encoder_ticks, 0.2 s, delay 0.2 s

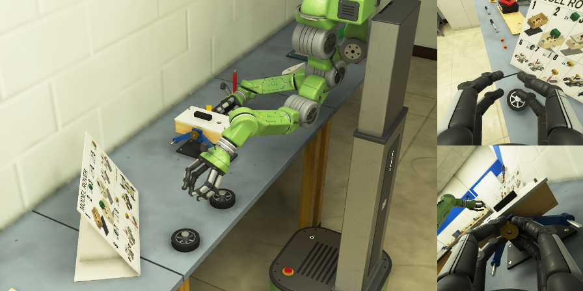R joints -13 -2 38 37 121 -92 48, 472 148 127, 0 100 -1, 79 -1 -62, 6, tips 19 -12 146, 18 10 146, -18 16 147, -18 -11 146. L joints 78 -32 75 69 28 -73 102, 221 721 217, 26 72 -64, 94 -34 0, 22, tips 18 19 147, 18 -19 146, -18 -19 147, -18 20 146. Torso joints 754. Base. Camera -595 1952 1293, 43 -73 -53, -86 -51 0
1895,2025,2479,2467,3423,999,2592,6,19,-12,146,18,10,146,-18,16,147,-18,-11,146,2936,1686,2897,2836,2361,1214,3207,22,18,19,147,18,-19,146,-18,-19,147,-18,20,146,754,0,0,2048

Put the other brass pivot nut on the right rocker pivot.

1894,2008,2557,2372,3439,997,3153,0,19,-7,145,18,4,143,-17,4,143,-18,-4,143,2936,1686,2897,2836,2361,1214,3208,22,18,19,147,18,-19,146,-18,-19,147,-18,20,147,754,0,0,2048
